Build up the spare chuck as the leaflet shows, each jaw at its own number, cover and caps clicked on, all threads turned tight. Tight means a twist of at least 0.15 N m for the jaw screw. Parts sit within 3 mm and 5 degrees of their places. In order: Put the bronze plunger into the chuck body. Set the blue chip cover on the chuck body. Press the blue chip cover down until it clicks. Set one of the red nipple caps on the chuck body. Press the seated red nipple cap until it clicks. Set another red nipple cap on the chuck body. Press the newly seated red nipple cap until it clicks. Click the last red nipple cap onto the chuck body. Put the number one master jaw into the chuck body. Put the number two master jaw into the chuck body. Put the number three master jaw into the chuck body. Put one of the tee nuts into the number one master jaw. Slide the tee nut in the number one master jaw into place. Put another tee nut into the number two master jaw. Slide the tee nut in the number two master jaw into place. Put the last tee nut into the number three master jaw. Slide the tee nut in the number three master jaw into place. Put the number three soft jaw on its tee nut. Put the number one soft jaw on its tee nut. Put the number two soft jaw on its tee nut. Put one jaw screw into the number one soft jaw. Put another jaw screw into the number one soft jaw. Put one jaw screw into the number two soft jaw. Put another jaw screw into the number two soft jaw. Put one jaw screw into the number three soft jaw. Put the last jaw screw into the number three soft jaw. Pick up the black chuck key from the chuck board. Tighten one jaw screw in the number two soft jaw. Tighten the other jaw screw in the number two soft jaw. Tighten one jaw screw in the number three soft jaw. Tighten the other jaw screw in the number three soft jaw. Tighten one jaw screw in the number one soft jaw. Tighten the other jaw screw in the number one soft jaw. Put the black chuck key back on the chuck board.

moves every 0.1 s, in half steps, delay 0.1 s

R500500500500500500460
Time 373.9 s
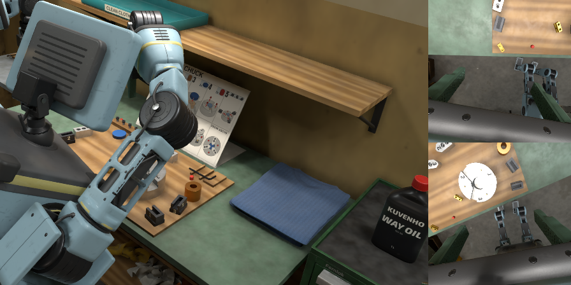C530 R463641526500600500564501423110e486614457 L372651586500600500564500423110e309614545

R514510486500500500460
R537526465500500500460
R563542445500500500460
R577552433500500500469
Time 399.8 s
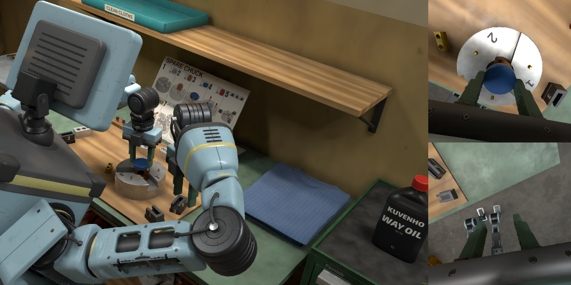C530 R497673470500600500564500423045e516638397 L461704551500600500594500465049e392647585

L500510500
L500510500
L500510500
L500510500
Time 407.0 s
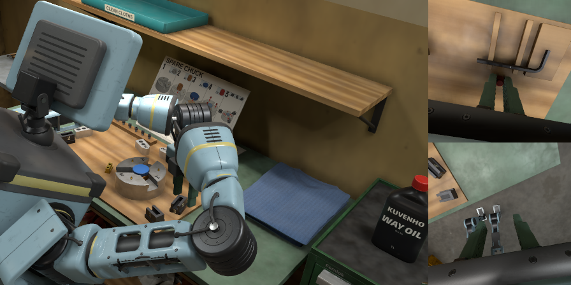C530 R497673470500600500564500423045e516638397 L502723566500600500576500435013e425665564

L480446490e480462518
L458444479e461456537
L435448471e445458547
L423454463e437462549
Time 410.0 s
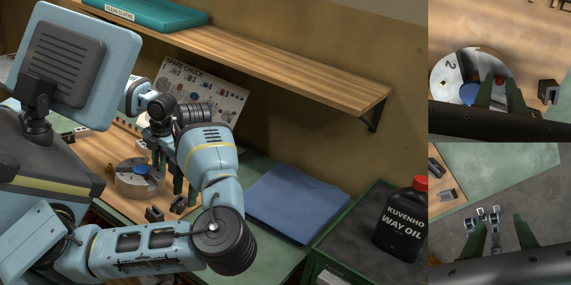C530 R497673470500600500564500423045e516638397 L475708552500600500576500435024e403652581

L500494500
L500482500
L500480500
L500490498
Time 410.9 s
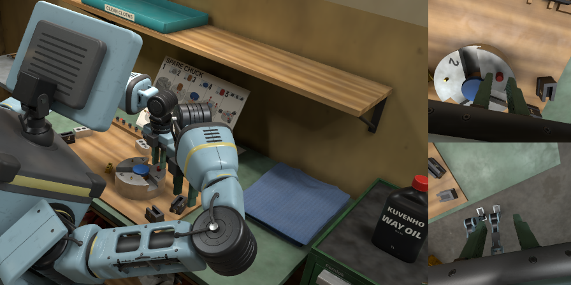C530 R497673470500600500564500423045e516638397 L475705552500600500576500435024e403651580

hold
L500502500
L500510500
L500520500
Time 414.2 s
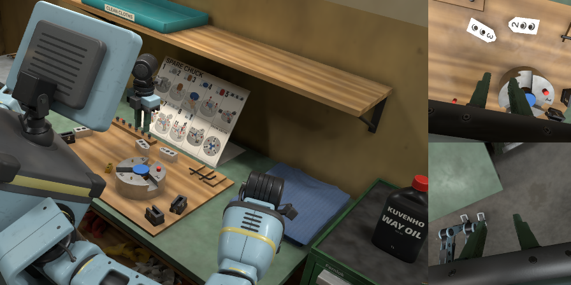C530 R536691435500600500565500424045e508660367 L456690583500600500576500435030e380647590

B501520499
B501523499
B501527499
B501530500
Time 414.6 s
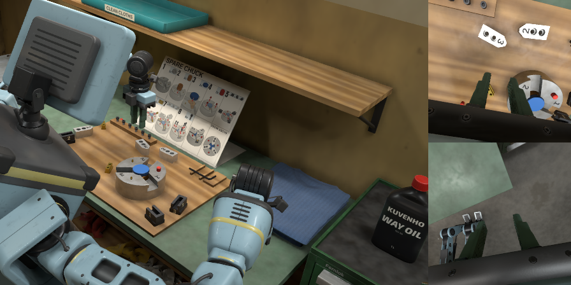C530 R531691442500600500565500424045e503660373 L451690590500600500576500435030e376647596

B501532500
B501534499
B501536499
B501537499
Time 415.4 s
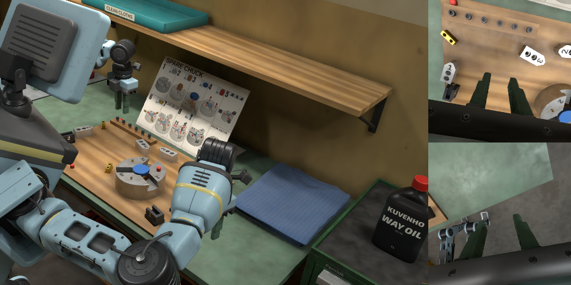C530 R512690465500600500564500423045e484660397 L433690614500600500576500435030e358647620

B502534499
B501531500
B500528500
B501525500
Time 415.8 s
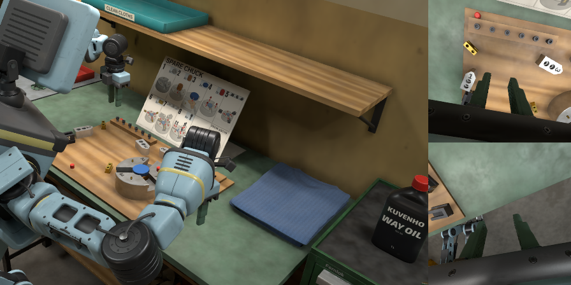C530 R503690477500600500564500423045e475660408 L425691626500600500576500434030e349647632

B501522499
B501519499
B500514500
B500509500
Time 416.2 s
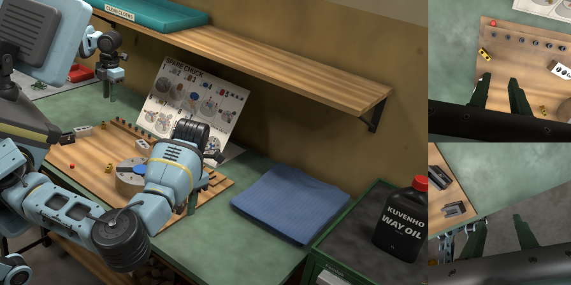C530 R497690484500600500564500423045e469660416 L419690634500600500575500434030e344647640

B500505500
hold
hold
hold
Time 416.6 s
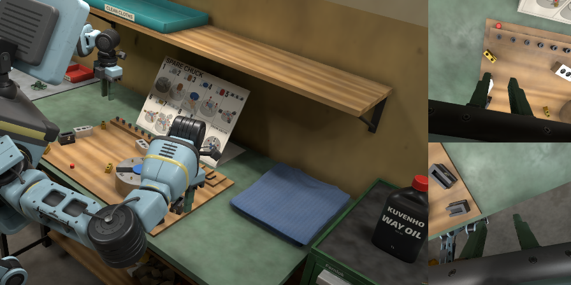C530 R496690486500600500564500423045e467660418 L417690636500600500575500434030e342647642

hold
hold
L512526524
L525556550
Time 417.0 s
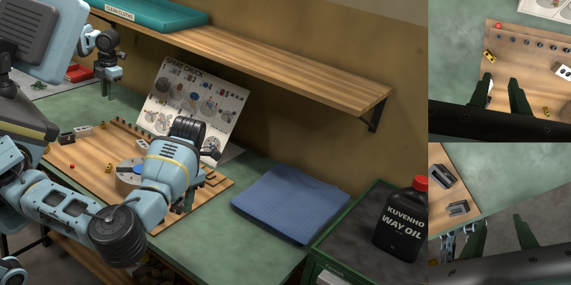C530 R496690486500600500564500423045e467660418 L418691636500600500575500434030e342647642

L533576567
L537582575
L531570563502498498500
L521550546e522522496
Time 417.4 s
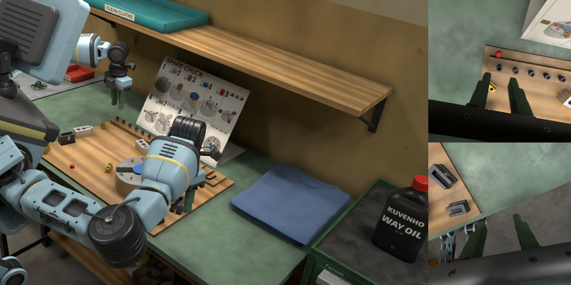C530 R496690486500600500564500423045e467660418 L425707650499600499576500435030e348655642

L512524524e514506496
L504508508500500500500
hold
hold
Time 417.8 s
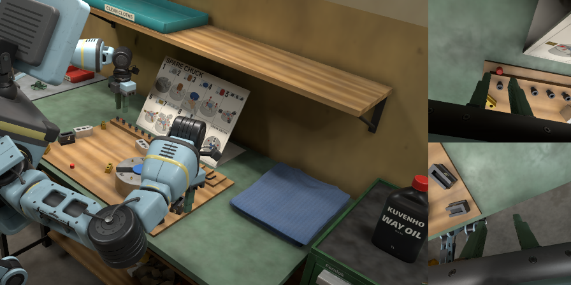C530 R496690486500600500564500423045e467660418 L427712655500600500576500435030e351658641

L492500480
L483498466
L488498476
L496500492
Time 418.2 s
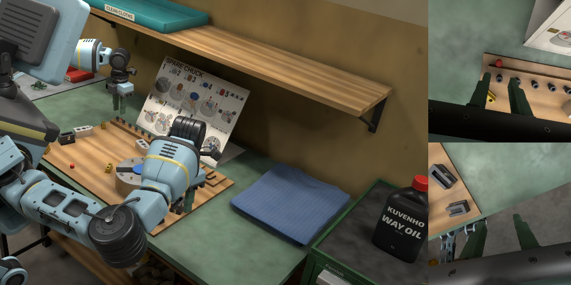C530 R496690486500600500564500423045e467660418 L425712651500600500576500435030e349658642

hold
hold
L520500484
L541500467
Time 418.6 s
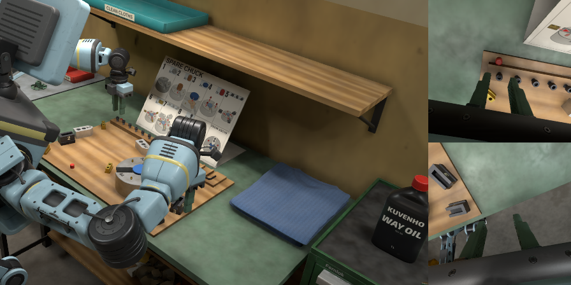C530 R496690486500600500564500423045e467660418 L425712650500600500576500435030e348658643

L557500457
L563500453e561496471
L553500459e552494473
L536500473
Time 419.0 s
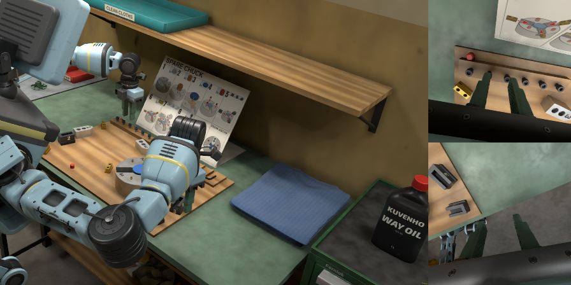C530 R496690486500600500564500423045e467660418 L438712640500600500576500435030e359658638

L518500488
hold
hold
hold
L530500475
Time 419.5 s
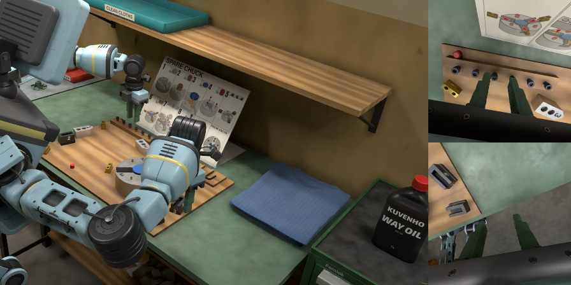C530 R496690486500600500564500423045e467659418 L441712638500600500576500435030e364657635

L559500451
L567500443
L555500455
L530500475
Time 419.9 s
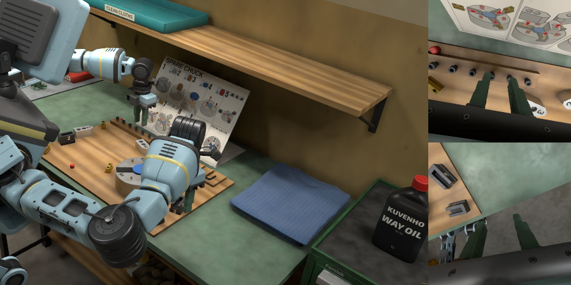C530 R496691486500600500564500423045e467659418 L451712630500600500576500435030e374658628

L510500494
hold
L500500500
L496500502500500500496
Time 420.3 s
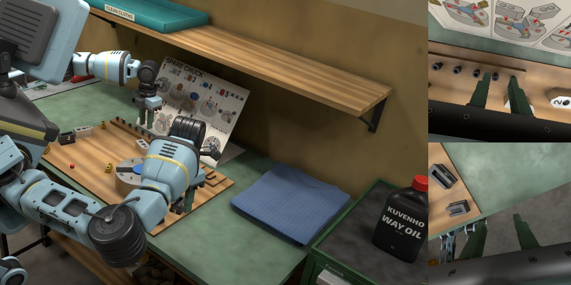C530 R496690486500600500564500423045e467659418 L455712627500600500576500435030e378659624

L476500524e474490520
L455500549
L435500569500498498500
L425500579500498500500
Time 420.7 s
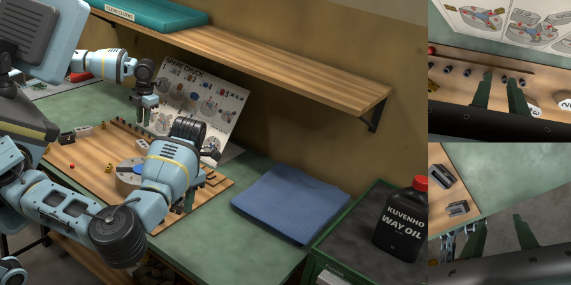C530 R496691486500600500564500423045e467660418 L450712632500600500576500435026e373658629

L422500583500498500500
Re500500500 L423500579500496500500e429496539
L439500563
L459498543
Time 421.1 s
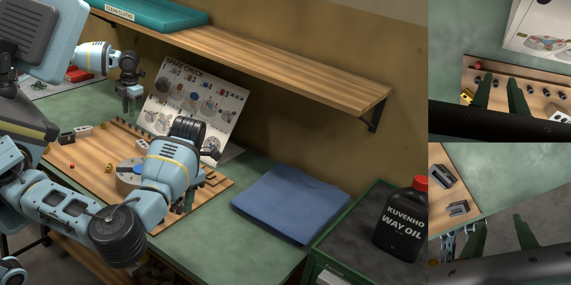C530 R496690486500600500564500423045e467660418 L433712649501600500577500437026e357658639

L480500520
L494500506
hold
hold
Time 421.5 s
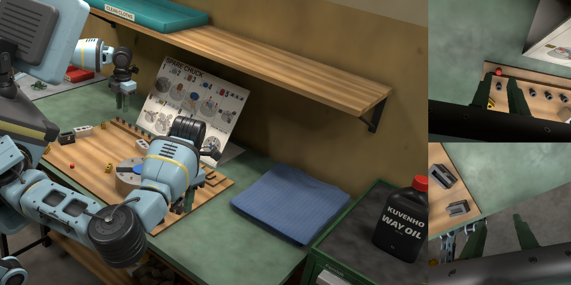C530 R496690486500600500564500423045e467660418 L427712655501600500578500437026e352658641

L500528500
L500554500
L500558500
L500544500
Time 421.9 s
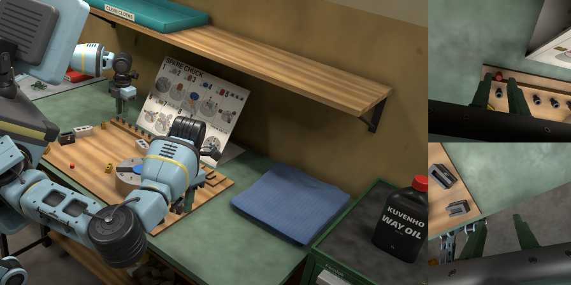C530 R496690486500600500564500423045e467660418 L427719655500600500578500437026e352661642

L500526500
hold
hold
L500500500500500500474
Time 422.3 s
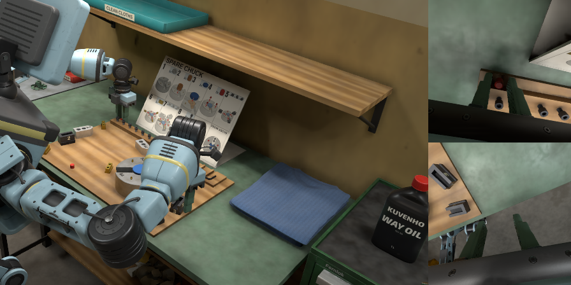C530 R496690486500600500564500423045e467660418 L427724655500600500578500437026e352664642

hold
hold
hold
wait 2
L500460500e502474498
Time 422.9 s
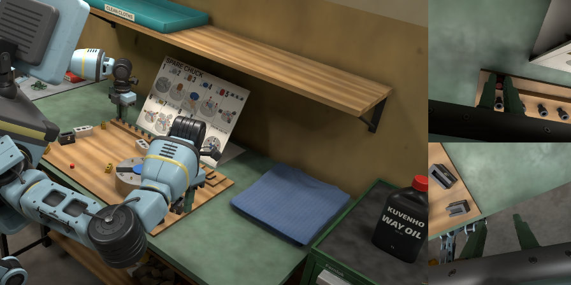C530 R496690486500600500564500423045e467660418 L427724655500600500578500437013e352664642

L502422496
L509416470
L517440440
L526466410500500502500
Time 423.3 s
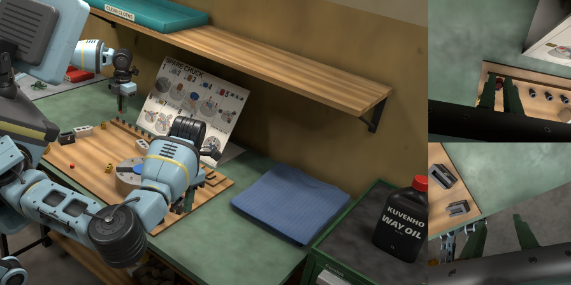C530 R496690486500600500564500423045e467660418 L428711653501600500578500437013e352658641

L530486389e534480481
L534492379
L534492379
L534492379
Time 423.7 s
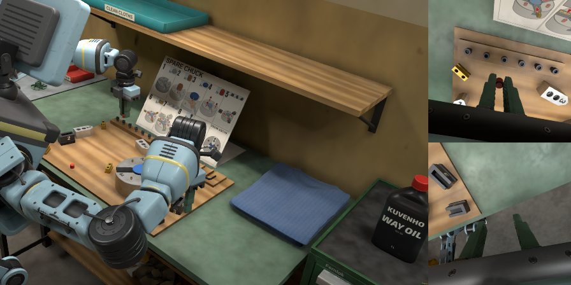C530 R496691486500600500564500423045e467660418 L435706630500600501578501437013e358653637

L534494379e549488465
L534494379e557486457
L534494379e557484451
L532496379
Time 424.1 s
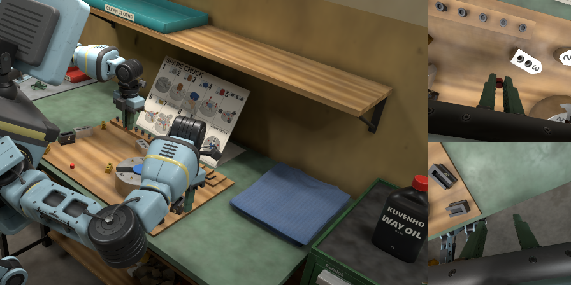C530 R496690486500600500564500423045e467660418 L442704604500600501578501437013e370651629

L534492381
L534492381
L532494385e555492429
L526496406e543492437
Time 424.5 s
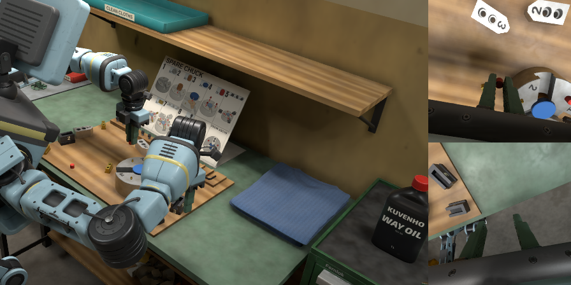C530 R496690486500600500564500423045e467660418 L450703578500600501578501437013e383649616

L519496436e527496455
L509498466
hold
hold
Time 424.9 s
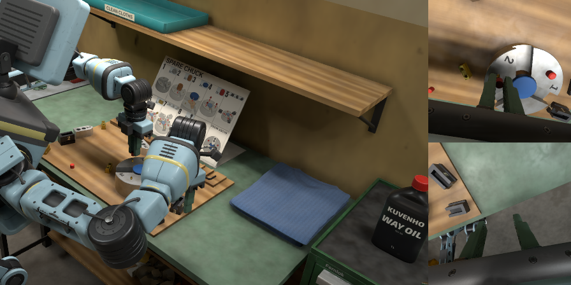C530 R496691486500600500564500423045e467660418 L454702563500600501578501437013e390648606

hold
hold
L498504502
L496508502
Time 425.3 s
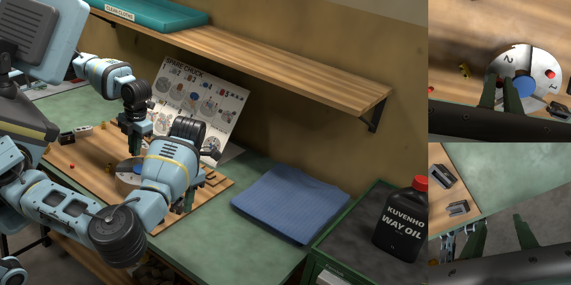C530 R496690486500600500564500423045e467660418 L454702563500600500578500437013e390648606

L498510502
L500510502
L500512500
L500512500
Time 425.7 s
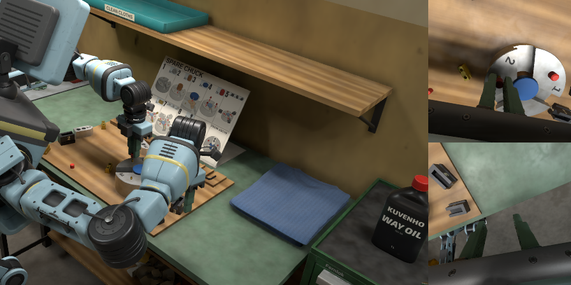C530 R496690486500600500564500423045e467660418 L453704563500600500578500437013e390649606

L500510500
L500510500
L500510500
L500510500
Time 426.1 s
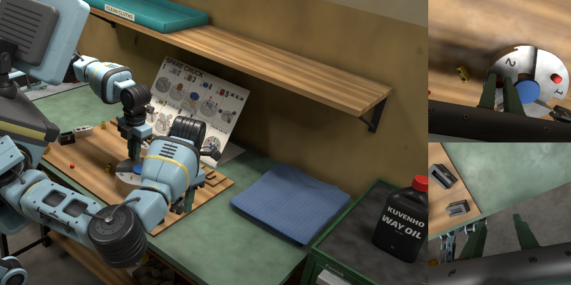C530 R496690486500600500564500423045e467660418 L453707563500600500578500437013e390650607

L498508500
hold
hold
hold
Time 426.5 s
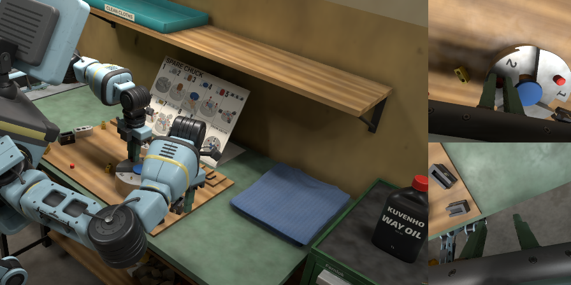C530 R496690486500600500564500423045e467660418 L453708563500600500578500437013e390651607

L502498500500500500511
hold
L500500500
hold
L500496500
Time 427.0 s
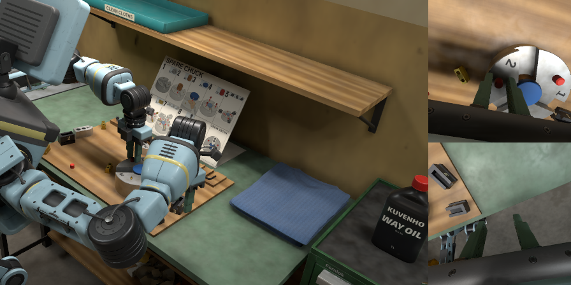C530 R496690486500600500564500423045e467660418 L453708563500600500578500437024e390651607

L500484500
L498478498
L496488496
L496498494
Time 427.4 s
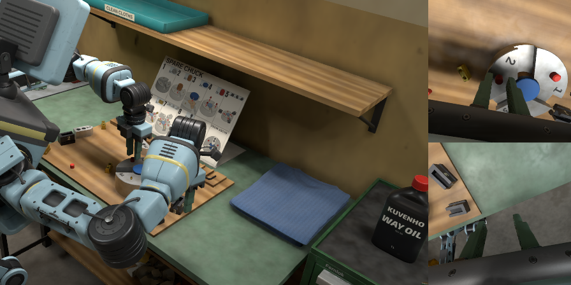C530 R496690486500600500564500423045e467660418 L453705563500600500578500437024e390650607

L498500496
hold
L500500500498500500476
hold
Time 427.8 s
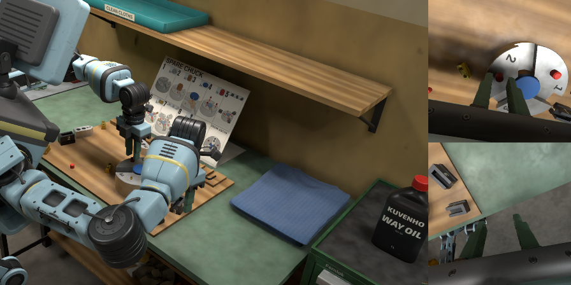C530 R496690486500600500564500423045e467660418 L453705562500600500578500437024e390650607

hold
hold
hold
L500508500
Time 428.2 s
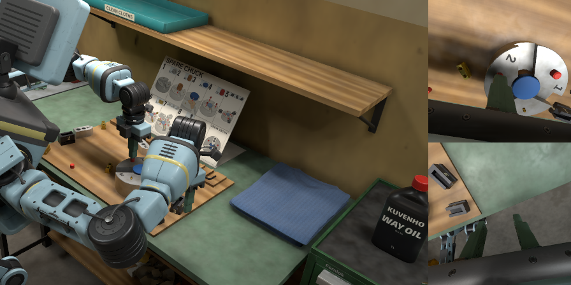C530 R496690486500600500564500423045e467660418 L453705562500600499578500437000e390650607

L500518500
L500524500
L500530500e504506498
L500532500e502508500
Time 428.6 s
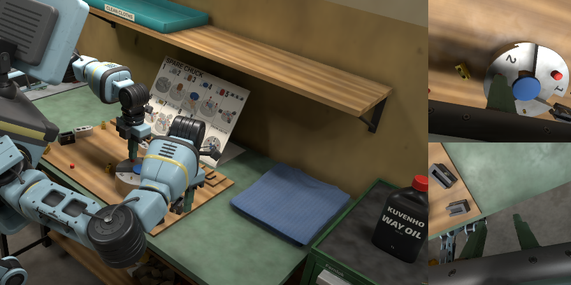C530 R495690486500600500564500423045e467660418 L453706562501600499578499437000e390651607

hold
L500514500
L500496500
L500492500
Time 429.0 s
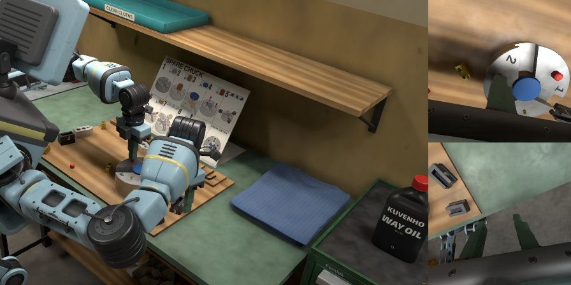C530 R496691486500600500564500423045e467660418 L453706562500600500578500437000e390650607

L500492500
hold
hold
R472508525500500500485 L500494500
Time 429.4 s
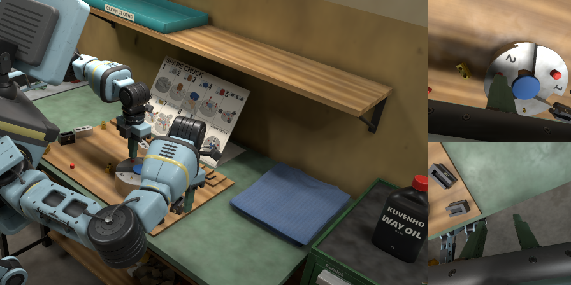C530 R496690486500600500564500423045e467660418 L453705562500600500578500437000e390650607

R443514549 L498486504
R421518567 L486470524
R411520578e523476542 L473456549
R405522582 L459464575
